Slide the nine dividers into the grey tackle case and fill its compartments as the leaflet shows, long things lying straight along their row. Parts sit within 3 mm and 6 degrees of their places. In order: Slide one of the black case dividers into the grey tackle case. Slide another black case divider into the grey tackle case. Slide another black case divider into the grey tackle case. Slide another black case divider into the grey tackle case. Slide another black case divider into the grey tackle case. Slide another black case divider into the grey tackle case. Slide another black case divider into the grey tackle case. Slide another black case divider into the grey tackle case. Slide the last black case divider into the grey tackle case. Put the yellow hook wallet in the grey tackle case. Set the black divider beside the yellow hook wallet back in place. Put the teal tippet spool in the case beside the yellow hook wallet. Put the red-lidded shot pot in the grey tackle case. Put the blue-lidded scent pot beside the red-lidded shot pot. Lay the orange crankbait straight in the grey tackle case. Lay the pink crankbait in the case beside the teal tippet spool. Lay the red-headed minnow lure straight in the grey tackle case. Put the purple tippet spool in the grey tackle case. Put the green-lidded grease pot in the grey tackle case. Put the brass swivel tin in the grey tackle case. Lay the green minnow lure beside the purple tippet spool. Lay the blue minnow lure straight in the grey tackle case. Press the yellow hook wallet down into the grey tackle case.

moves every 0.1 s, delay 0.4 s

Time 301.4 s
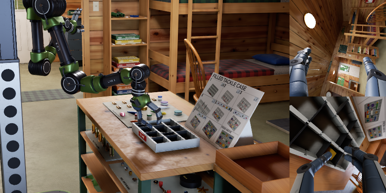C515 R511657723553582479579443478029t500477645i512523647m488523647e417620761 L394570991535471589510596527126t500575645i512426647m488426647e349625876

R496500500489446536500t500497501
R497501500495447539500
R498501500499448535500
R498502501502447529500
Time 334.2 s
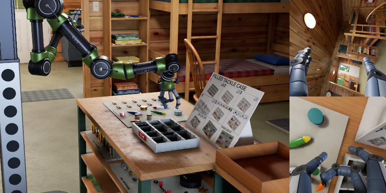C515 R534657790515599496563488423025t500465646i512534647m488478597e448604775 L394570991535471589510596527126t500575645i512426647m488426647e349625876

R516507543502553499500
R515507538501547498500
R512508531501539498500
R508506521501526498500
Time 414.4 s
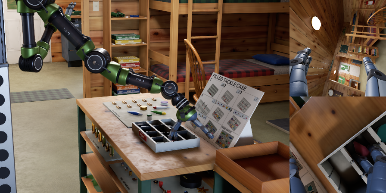C515 R548670703506596471403512521126t500396626i512579643m488544647e448589734 L390558961535471589510596527126t500575645i512426647m488426647e344614845

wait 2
R499498500i500503499m500499498
R499496500
R499493501i500503500m500499498
R499488501m500498499
R499482501i500505498m500496500
R499475500i500507496m500495501
R499467500
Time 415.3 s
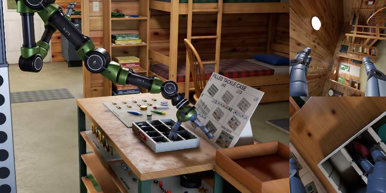C515 R548670703506596471403512521126t500396626i512580643m488543647e448589734 L390558961535471589510596527126t500575645i512426647m488426647e344614845

R499463500
R499470500i500500499m500499500
Ri500497501
Ri500497502
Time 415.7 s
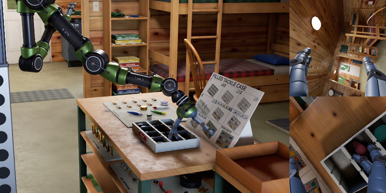C515 R548667703506596471403512521126t500396626i512580644m488544646e445591735 L390558961535471589510596527126t500575645i512426647m488426647e344614845

R499498500
Ri500499501
hold
hold
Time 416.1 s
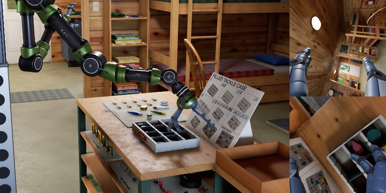C515 R548656703506596471403512521126t500396626i512583642m488541646e443593735 L390558961535471589510596527126t500575645i512426647m488426647e344614845

R498498500
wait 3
B502502500
B509509500
B520520500
R501499503499500499500 B529530500
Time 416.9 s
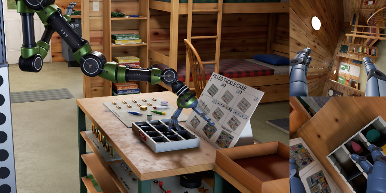C515 R548656703506596471403512521126t500396626i512582643m488542646e443593735 L390558961535471589510596527126t500575645i512426647m488426647e344614845

B532534500
B529531500
B519520500
hold
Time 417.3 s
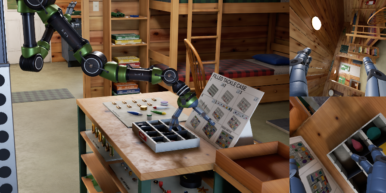C515 R550656706506596472403512521126t500396626i512582643m488542646e445592740 L391557964535470589511595528126t500575645i512426647m488426647e347614850

hold
hold
hold
hold
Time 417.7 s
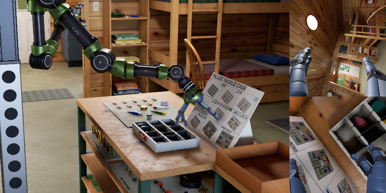C515 R557656724506595470403513521126t500396626i512582643m488542646e451593755 L399560983535472589510596527126t500575645i512426647m488426647e353614865

R502499507
hold
hold
hold
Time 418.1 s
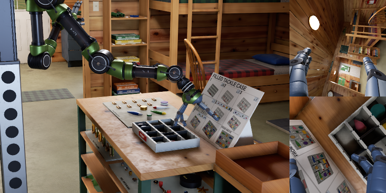C515 R556656721507596471403513521126t500396626i512582643m488542646e451593754 L397557979535470589511595528126t500575645i512426647m488426647e353614865

hold
hold
hold
hold
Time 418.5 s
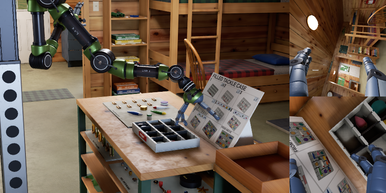C515 R557656724506595470403513521126t500396626i512582643m488542646e451593755 L398559982535471589510596527126t500575645i512426647m488426647e353614865

R496495513501502499500
R492491526503504499500
R487489547506507498500 L497499499
R484488563508509497500
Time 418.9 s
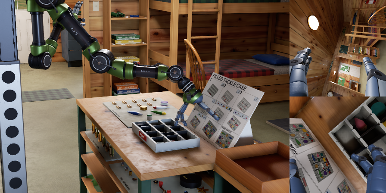C515 R557656722507595471403513521126t500396626i512582643m488542646e451593755 L398558980535471589510596527126t500575645i512426647m488426647e353614865

R481489576509511496500
R480491583510512495500
R479493586510513495500
R479494586510513495500
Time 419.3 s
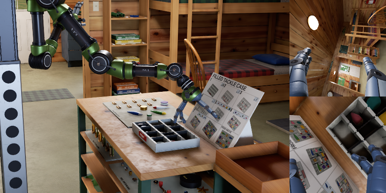C515 R555654729507596473404514525126t500396626i512582643m488542646e449595757 L398558981535471589510596527126t500575645i512426647m488426647e353614865

R479497586510513495500
R478499586510512494500
R478502586510512494500
R479503587509512493500
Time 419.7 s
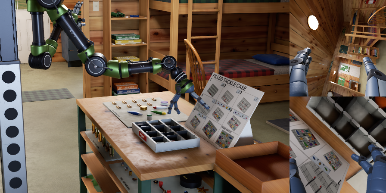C515 R549651755509598482409515538126t500396626i512582643m488542646e442600766 L398559981535471589510596527126t500575645i512426647m488426647e353614865

R479505586509513493500
R479507586509513493500
R479509584509512493500
R480511580508511493500
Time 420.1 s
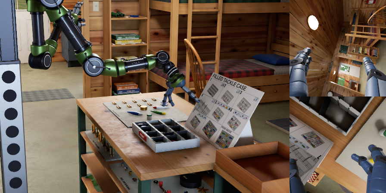C515 R543651783514599491416516552126t500396626i512582643m488542646e437602775 L398558981535471589510596527126t500575645i512426647m488426647e353614865

R483511568506510494500
R486511552505508495500
R491508532
hold
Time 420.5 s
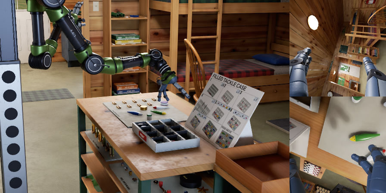C515 R537653811521598498426517565126t500396626i512582643m488542646e435601785 L398559981535471589510596527126t500575645i512426647m488426647e353614865

hold
hold
hold
hold
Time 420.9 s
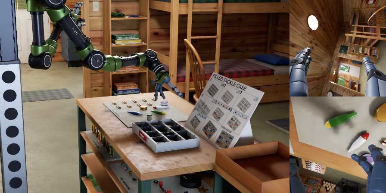C515 R532657831527596501434518573126t500396626i512582643m488542646e435598793 L398559981535471589510596527126t500575645i512426647m488426647e353614865

hold
hold
R500499498
R500499497
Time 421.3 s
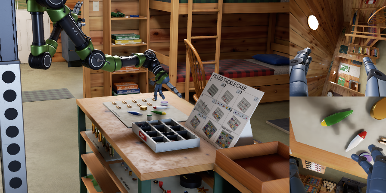C515 R532657832527596502434517573126t500396626i512582643m488542646e435598794 L398559981535471589510596527126t500575645i512426647m488426647e353614865

hold
hold
hold
hold
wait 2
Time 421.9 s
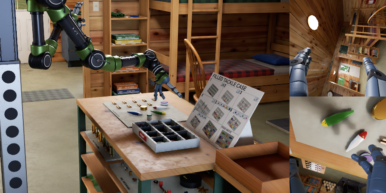C515 R532657832527596502434517573126t500396626i512582643m488542646e435598794 L398559981535471589510596527126t500575645i512426647m488426647e353614865

hold
Ri500493503m500513500
Ri500488505m500508501
Ri500484506m500507501
Ri500484505m500504501
Ri500486504m500505501
Ri500489502m500505501
Ri500492501m500505501
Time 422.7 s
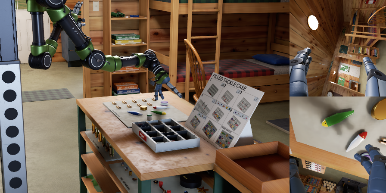C515 R532657832527596502434517573126t500396626i512574646m488550647e435598793 L398559981535471589510596527126t500575645i512426647m488426647e353614865

Ri500494500m500505500
Ri500494500m500506500
Ri500495500m500506500
Ri500495499m500505500
